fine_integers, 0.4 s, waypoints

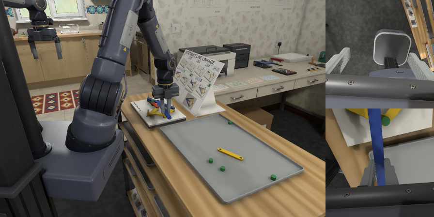R 359 -358 96, 0 0 -100, 41 -91 0, 15. L 402 192 327, 0 0 -100, 0 -100 0, 110. Base. Camera -544 -484 536, 89 14 -42, 14 -99 -2
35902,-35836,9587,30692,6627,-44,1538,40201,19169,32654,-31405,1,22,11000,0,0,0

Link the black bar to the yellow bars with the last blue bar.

45240,-28215,9480,31158,4088,21,0,40201,19201,32643,-31416,0,14,11000,2,2,-1
